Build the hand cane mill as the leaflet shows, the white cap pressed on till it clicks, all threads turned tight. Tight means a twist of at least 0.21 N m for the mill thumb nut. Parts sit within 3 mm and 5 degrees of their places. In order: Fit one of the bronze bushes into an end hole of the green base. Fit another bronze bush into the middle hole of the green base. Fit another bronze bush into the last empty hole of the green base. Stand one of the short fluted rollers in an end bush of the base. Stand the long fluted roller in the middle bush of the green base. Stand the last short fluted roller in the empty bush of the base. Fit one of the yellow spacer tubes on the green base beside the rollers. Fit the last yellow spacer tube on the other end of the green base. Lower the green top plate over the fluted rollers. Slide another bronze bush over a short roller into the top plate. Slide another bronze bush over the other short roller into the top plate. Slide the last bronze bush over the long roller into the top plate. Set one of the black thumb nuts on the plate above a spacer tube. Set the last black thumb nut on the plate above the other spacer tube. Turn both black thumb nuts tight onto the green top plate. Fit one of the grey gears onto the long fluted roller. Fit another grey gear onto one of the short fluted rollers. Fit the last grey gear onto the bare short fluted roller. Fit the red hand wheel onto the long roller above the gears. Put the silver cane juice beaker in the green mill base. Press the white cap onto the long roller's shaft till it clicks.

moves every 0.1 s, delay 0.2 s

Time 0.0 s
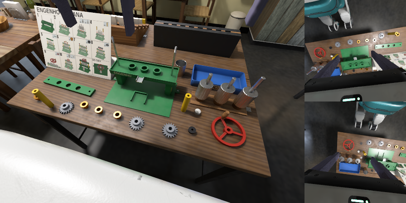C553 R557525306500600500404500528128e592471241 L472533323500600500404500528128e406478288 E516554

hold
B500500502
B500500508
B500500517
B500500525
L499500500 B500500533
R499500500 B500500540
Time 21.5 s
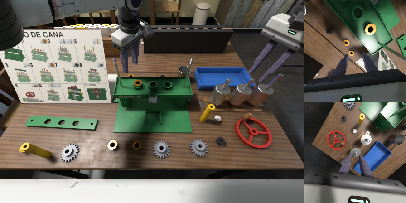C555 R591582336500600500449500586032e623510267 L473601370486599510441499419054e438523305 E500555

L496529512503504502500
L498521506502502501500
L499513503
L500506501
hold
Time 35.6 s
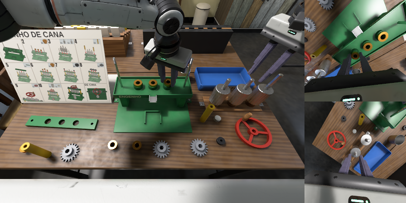C554 R591582336500600500449500586032e623511268 L515595341512597521413500550032e437516304 E500555

hold
L500500500
L500498500
L500493500497500502500
L500488500493500504500
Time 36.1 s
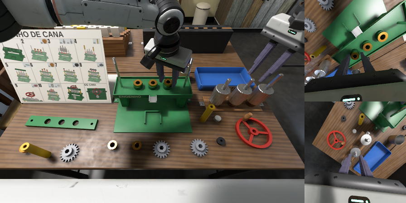C555 R591582336500600500450500586032e623510268 L515596341511597520413500550041e438516303 E500555

L500490500488500507500
L500495499485500509473
L500499498490500506500
hold
L500500500500500500500
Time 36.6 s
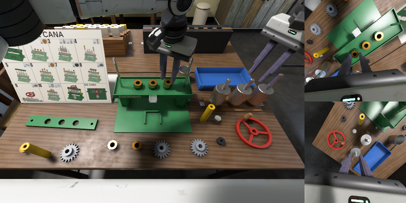C555 R591582336500600500449500586032e623510267 L515591341501600501413500550013e450518303 E500555

L500501500
L500506500
L500511501
L500513500e500502500
L500512500
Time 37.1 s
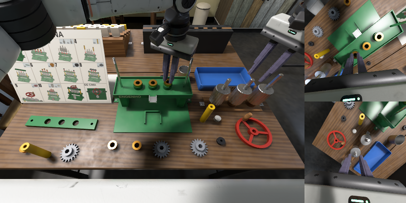C555 R591582336500600500449500586032e623510268 L515593341500600500413500550013e450520303 E500555

L500516500
L500517500
L500517500
L500519500
L500520500
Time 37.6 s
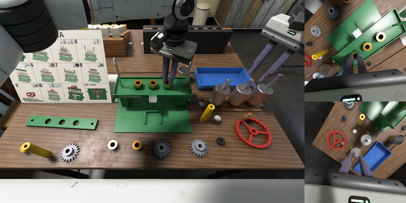C554 R591582336500600500449500586032e623511268 L515595341500600500413500550013e450520304 E500555

R500501502500500500500
hold
hold
R501508504500501500500 L500511500
R501515505 L499502500500500500532
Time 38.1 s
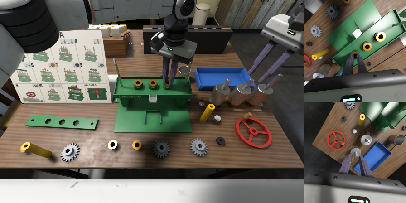C554 R591582336500600500450500586032e623511268 L515595341500600500413500550013e451520304 E500555

R501519503 L497490499500498500500
R500517501 L491478495500494500500
R499514500 L477471487500489500500
R500510500500500500468 L463472480500485500500e455473495
R500505500 L453476476500484500500e446475491
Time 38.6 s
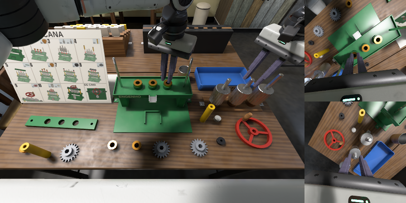C555 R591590336500600500450500587032e623513269 L510587338500600500409500541030e443515303 E500555

L448481472499485500500e442480486
L445486470499486500500e441485482
L444489469499486500500e442490478
L443493469499487501500e444494474
L443495469499488501500e447499470
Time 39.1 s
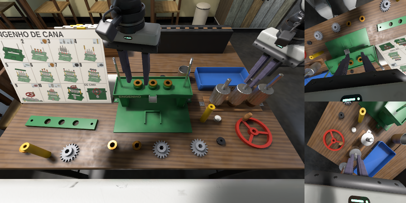C555 R592592336500600500450500587013e623514269 L482577323501600501401501514045e411504294 E500555

L443497469499488501500e448502465
L443499469499488501500e450506460
L443501469499488501500e452512456
L443504469498488501500e454518452
L443506470499488500500e458524446
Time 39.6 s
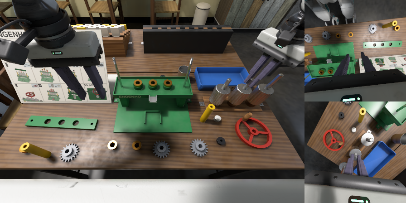C555 R592592336500600500450500587013e623514269 L450576305500600501400500491045e382507273 E500555

L444508470499487501500
L444511470499487501500
L445515470499487501500
L447519472499486501500
L453522475499486501500
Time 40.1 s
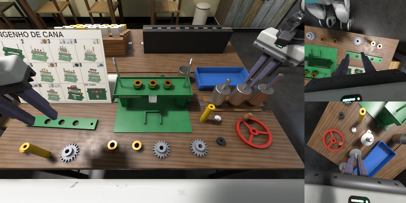C555 R592592336500600500450500587013e623514269 L420581289501600501406501467045e363526240 E500555

L464524480499489501500
L475524486499492501500
L486520493
L495514498e502506496
L499507500
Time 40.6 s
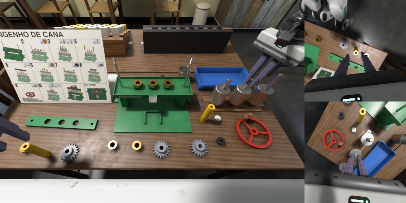C554 R592592336500600500450500587013e623514269 L403593279501600500413501450045e363541217 E500555

L500502500500499501500
L500500500
hold
hold
hold
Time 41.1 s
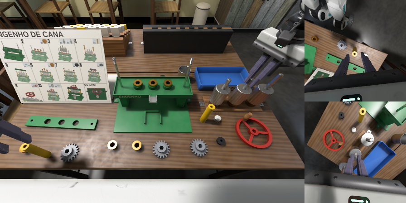C555 R592592336500600500450500587013e623514269 L402595279500600500414500450045e363542217 E500555

R499491500
R499481500
R498465498
R496452492e500484492
R488450484501499500500e500482490
R481455478500498500500e500485490
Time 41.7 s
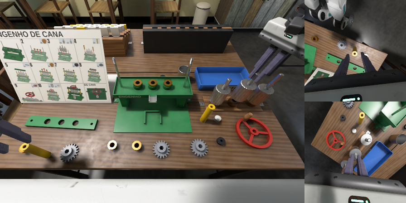C555 R591579334500600500450500587013e623510267 L402595279500600500414500450045e363542217 E500555

R473461478500498500500e497485494
R465465482500498500500e493483499
R458470486500497500500e487481506
R454474491500497500500e482480512
R452477496500497500500e477480516
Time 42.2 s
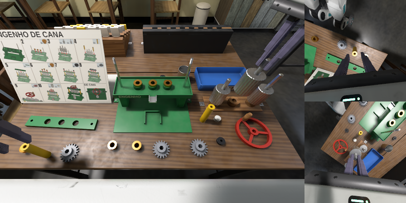C555 R574559324500600500446500584013e620501265 L402595279500600500414500450045e363542217 E500555

R451480500e473480518
R450483504501498501500e469482520
R449486506501497501500e466484521
R450488509500498500500e462486521
R450490511500498500500e459488521
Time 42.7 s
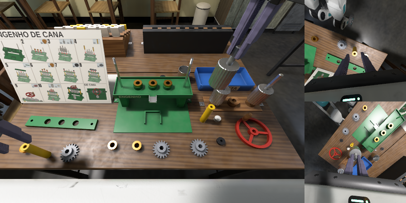C555 R547550325500600500442500582013e604491276 L402595279500600500414500450045e363542217 E500555

R449491512501498500500e458491519
R450493512501498500500e457494518
R450495513500498501500e455498517
R451498514500498501500e453501515
R451500515501497500500e452504512
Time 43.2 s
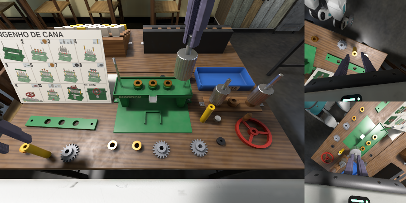C555 R518547331500600499439501580013e579487287 L402595279500600500414500450045e363542217 E500555

R451502515e450508511
R453507514501498500500e451512509
R457513512501498500500e455515507
R467518509e466516505
R478519506e480514503
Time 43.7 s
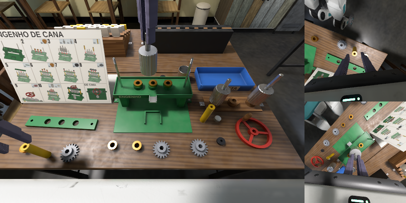C555 R492552339500600499436501577013e551493294 L403595279500600500414500450045e363542217 E500555

R491516503e492509503
R498510501e500504502
R501503500500499500500e502501500
Re500499499
hold
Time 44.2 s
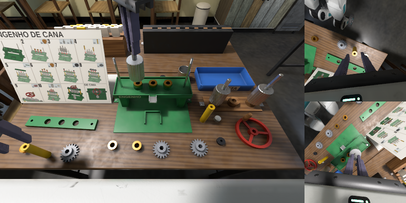C555 R485561340500600500435500576013e546498295 L402595279500600500414500450045e363542217 E500555

hold
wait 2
R499500499500501501500
R499504500
R500508500
R500510500
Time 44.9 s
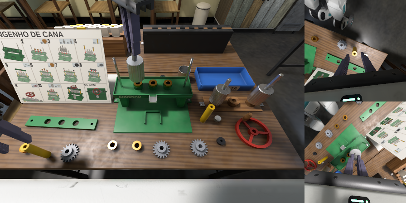C555 R485562341499600500436499577013e546498296 L402595279500600500414500450045e363542217 E500555

R500511499
R500510499
R500504499
hold
hold
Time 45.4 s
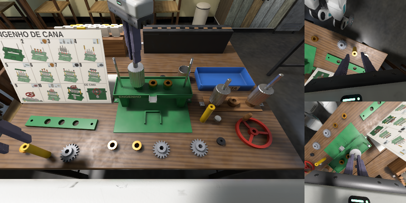C555 R485568341499600500436500577013e547500297 L402595279500600500414500450045e363542217 E500555

R499500499500500500512
hold
hold
hold
R501501500
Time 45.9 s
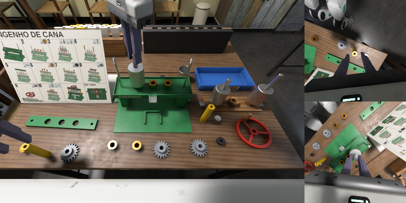C555 R485568341500600500436500577025e547500297 L402595279500600500414500450045e363542217 E500555

hold
hold
hold
R500491500
R501481500500500500507
R504473499
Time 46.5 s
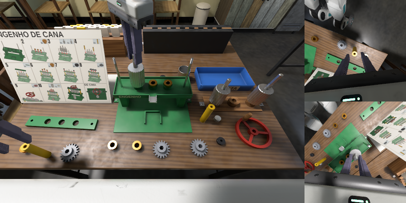C555 R485568341500600500436500577025e547500297 L402595279500600500414500450045e363542217 E500555

R511469499500501500500
R530470500500502500500
R548475498500503500500e541480493
R558482497500503500500e550483491
R561488497499502500500e552490490
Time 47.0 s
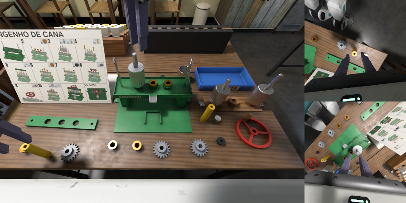C555 R495553340499600500438499578032e558492294 L403595279500600500414500450045e363542217 E500555

R562494498499502499500
R563497497499503499500 L500500500
R563500497
R563502497500502499500e546504482
R562505497500502499500e542506480
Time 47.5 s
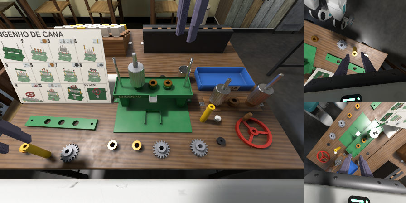C555 R529548339499600500441499581032e587490287 L402595279500600500414500450045e363542217 E500555

R562506497500502500500e540510480
R562508498499502500500e537512480
R562510498499502499500e533513480
R562513497500502499500e530515480
R561514497500502499500
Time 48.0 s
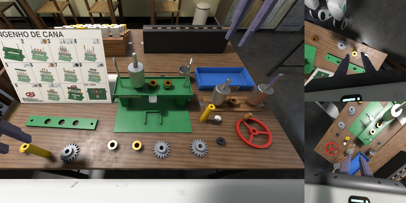C555 R564552338499600500444499583032e609496275 L402595279500600500414500450045e363542217 E500555

R560517497500502499500
R558520498500502499500
R555523498500502499500
R549525498499502499500e513514487
R537526499500502500500
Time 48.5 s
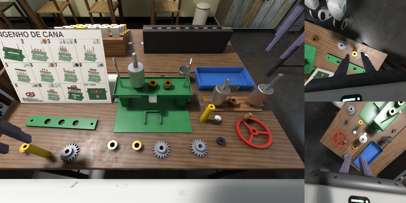C555 R598561336499600500448499585032e623507265 L402595279500600500414500450045e363542217 E500555

R524524500
R512519499500501499500
R503513500
R500507500
R500502500
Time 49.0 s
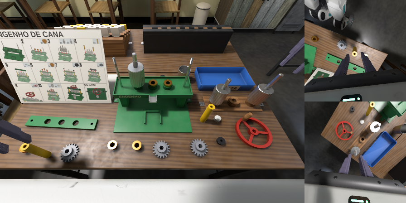C555 R613574335500600500450500586032e626512262 L402595279500600500414500450045e363542217 E500555

hold
hold
hold
R499507501
R498515502
R499519501
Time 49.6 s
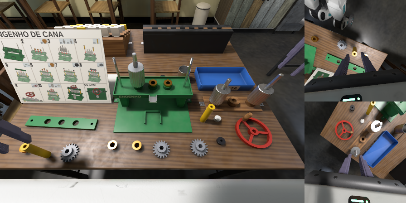C555 R613576336500600500450500587032e627512262 L402595279500600500414500450045e363542217 E500555

R500519500
R500515500
R500510500
R500505500
hold
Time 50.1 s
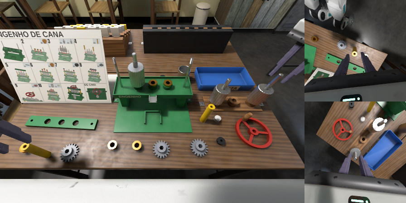C555 R612585336500600500450500586032e627515262 L402595279500600500414500450045e363542217 E500555

hold
R500500500500500500468
hold
hold
hold
hold
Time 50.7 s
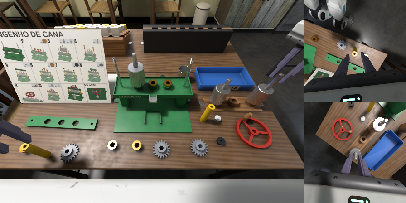C555 R612585336500600500450500587013e627515262 L402595279500600500414500450045e363542217 E500555

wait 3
R500491500
R499480501
R493464502e495485502
R486451502e492480503
R477451504e489480507
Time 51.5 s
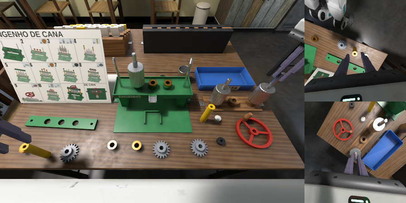C555 R612580336500600499450501587013e626512262 L402595279500600500414499450045e362541217 E500555

R468458505e486480511
R462463507e484481513
R460465508e481481515
R459466508e478481516
R459468508e476481516
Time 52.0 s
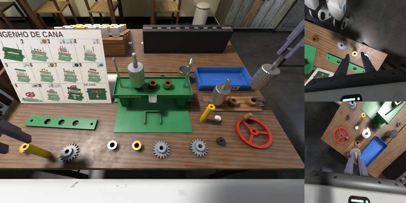C555 R596558338500600499450500587013e618502269 L402595279500600500414500450045e363542217 E500555

R458470509e474482516
R457471509e471483516
R456472508e469484515
R455473507e467485514
R454475507e465486514
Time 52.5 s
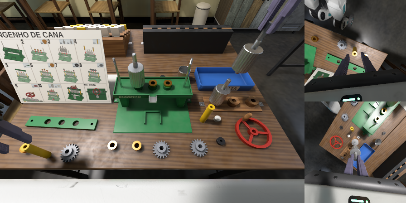C555 R573543343500600499450500587013e602492279 L402595279500600500414499450045e363542217 E500555

R453478507e464489512
R452481505e463491511
R451484503e461493511
R450488502e461494509
R450492500e462496507
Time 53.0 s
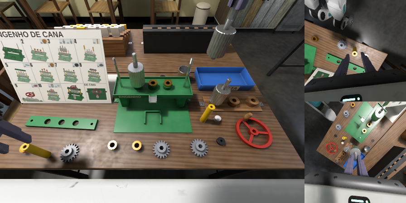C555 R546531347500600500450500587013e581487286 L402595279500600500414500450045e363542217 E500555

R450498498e464500506
R451504495e467501504
R453512492e474503504
R457519490e480504504
R462526489e486505503
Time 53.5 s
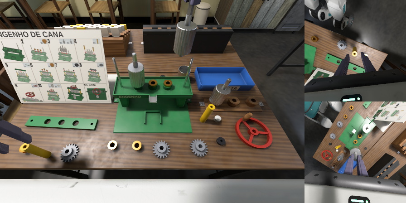C555 R518532346500600500450500587013e562487290 L403595279500600500414500450045e363541217 E500555

R468531489e491507504
R478531490e497508505
R488527493e500508505
R496518497e502505503
R500510499e502503502
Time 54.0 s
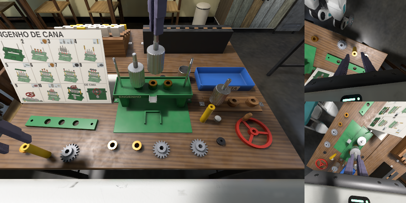C555 R501549341500600500450500586013e559491293 L403595279500600500414500450045e363542217 E500555

R500502499e501501500
R500499499e500500499
Re500499499
hold
hold
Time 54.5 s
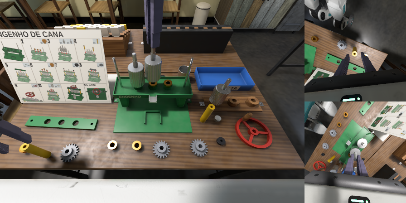C555 R500554340500600500450500587013e559492294 L402595279500600500414500450045e363542217 E500555

hold
R500500499
R499503500
R499507500
R500510499
R500511499
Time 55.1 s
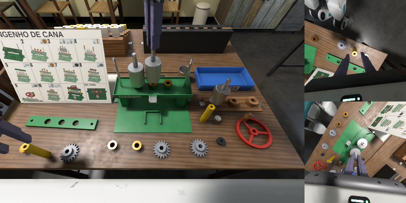C555 R500557340500600500450500587013e559493294 L402595279500600500414500450045e363542217 E500555

R500510499
R500504499
hold
hold
hold
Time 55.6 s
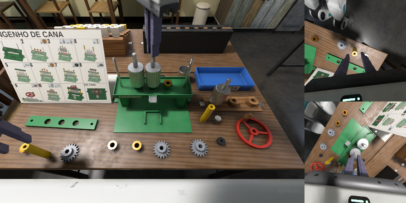C555 R500562340500600500450500587013e560494295 L402595279500600500414500450045e363542217 E500555

hold
hold
hold
R500499498500500500512
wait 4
R500501500
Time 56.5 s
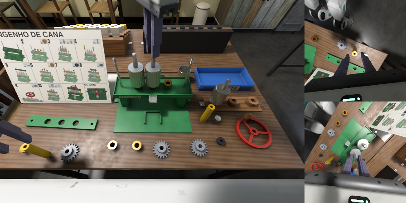C555 R500562340500600501450499587025e561494295 L402595279500600500414500450045e363542217 E500555

hold
hold
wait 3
R500501501
hold
hold
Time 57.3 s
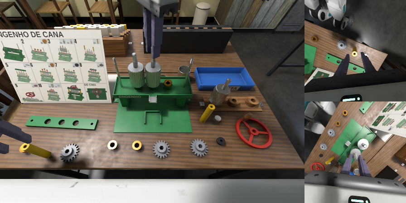C555 R500562340500600500450500587025e560494295 L402595279500600500414500450045e363542217 E500555

hold
R500492500
R501483500500500500507
R503475500
R508472499e501488492
R523476498e516487491
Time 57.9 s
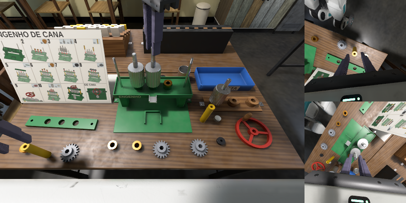C555 R500557340500600500450500587025e560492294 L402595279500600500414500450045e363542217 E500555

R540484497e533490491
R551495497e544495491
R555505497e548500490
R556511497e548505489
R555516496e546508487
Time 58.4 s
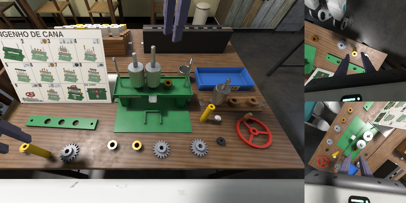C555 R519549339500600501450499587032e578488289 L402595279500600500414500450045e363542217 E500555

R554520496e543511486
R553523496e540514485
R551527497e536516485
R548530497e533518486
R542532497e528518487
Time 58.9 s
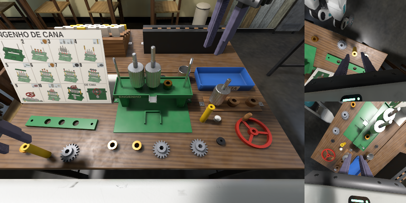C555 R550559337499600501450499586032e603495280 L402595279500600500414500450045e363542217 E500555

R536532497e522517489
R525529498e516515493
R515525499e509511497
R507518500
R502511500
